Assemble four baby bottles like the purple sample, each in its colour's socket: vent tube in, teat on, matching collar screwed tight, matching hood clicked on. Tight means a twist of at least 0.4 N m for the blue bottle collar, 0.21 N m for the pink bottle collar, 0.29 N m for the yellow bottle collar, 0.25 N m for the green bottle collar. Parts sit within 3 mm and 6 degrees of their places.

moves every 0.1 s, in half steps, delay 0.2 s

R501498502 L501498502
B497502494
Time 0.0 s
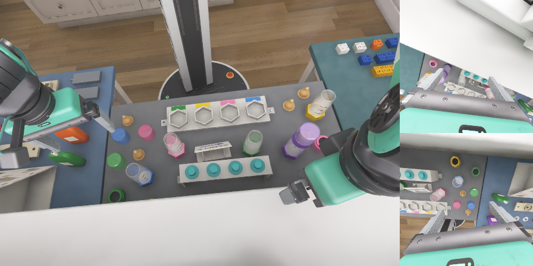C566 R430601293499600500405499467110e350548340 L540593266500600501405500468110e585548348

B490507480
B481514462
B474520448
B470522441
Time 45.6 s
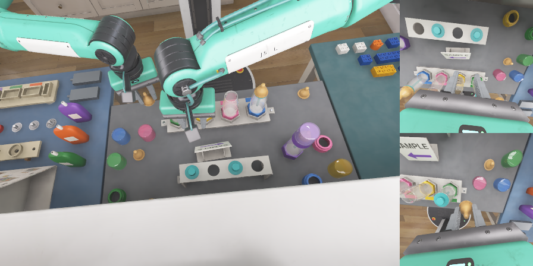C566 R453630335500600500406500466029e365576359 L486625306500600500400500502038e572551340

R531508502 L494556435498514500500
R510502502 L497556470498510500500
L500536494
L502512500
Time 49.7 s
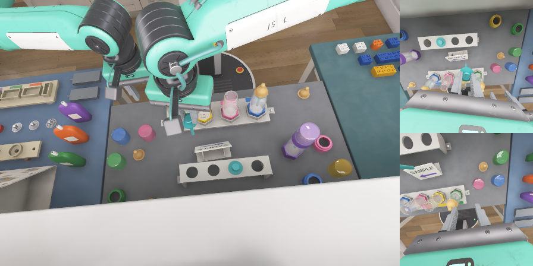C566 R454620329500600500401500490043e365574358 L485608305500600499401500517020e574542339

R453582418500542502500 L516526593e523520508
R462584420498540500500 L510538558e509524504
R476576440498530500500 L503528528
R488560466498520501500 L499508510
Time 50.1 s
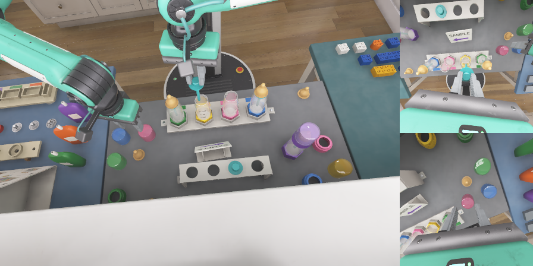C566 R438640313500600501404500527043e362577363 L490610333500600499401500517020e582543342

R497532487498510501500
hold
hold
hold
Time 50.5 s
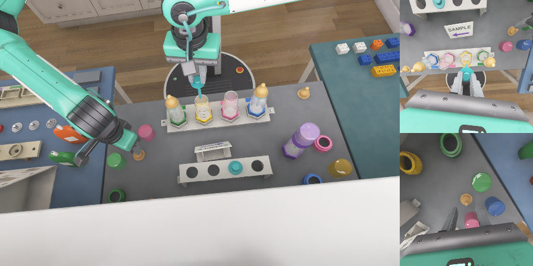C566 R433653304500600501409499542043e365582363 L490614336500600500401500517020e582545342

R503524503500500500497 L504528501
R503548505500500500496 L504556501
R501560504 L503574503
R501556502498500500497 L501576502
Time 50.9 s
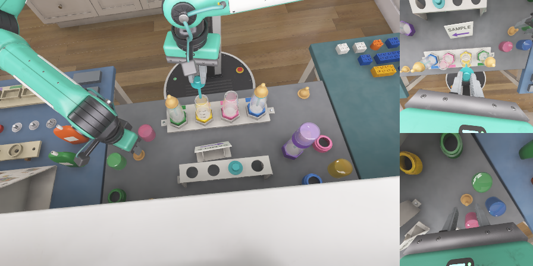C566 R434654304500600500409500542040e365582363 L490616336500600500401500517020e582547342

R501540502 L501566502e495536505
R502518500500500500497 L501548502e495522503
L503528503
R501500502500500500497 L501516502
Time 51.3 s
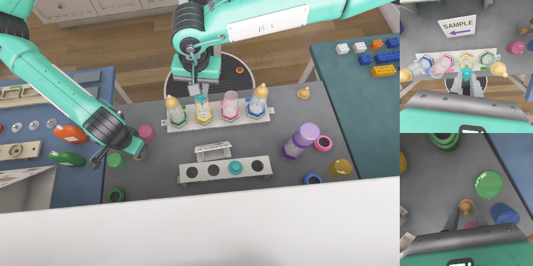C566 R434666304500600500409500542036e368587364 L490632336500600500401500517020e581556343

L502506500
R501498502500500500497
hold
hold
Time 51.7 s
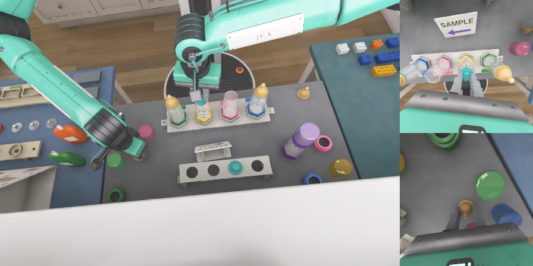C566 R434667304500600500409500542030e368587364 L490636336500600500401500517020e581558343

L503500503500500500517
hold
L501500502
hold
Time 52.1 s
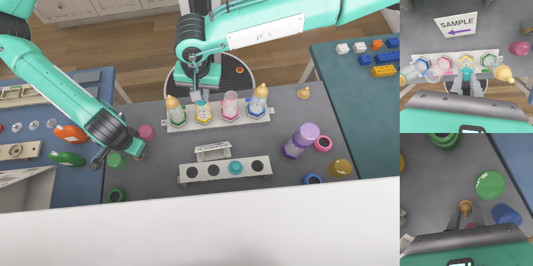C566 R434667304500600501409500542028e368587364 L490636336500600500401500517025e581558343

R500494502 L502494500
R501476502498498501500 L504478499
R508452502498494501500 L512462493
R535424509500486500500 L540462465
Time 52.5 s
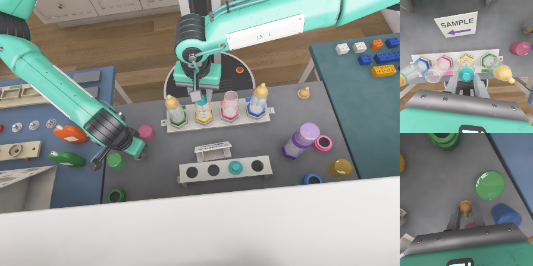C566 R434667304500600501409500542027e368587364 L490636336500600500401500517037e581558343

R564408516500476500500 L566476434
R593412523500468500500 L580490413e553482518
R608424529502466500500 L576496404e540486514
R612432539502464500500 L559500395e514490503
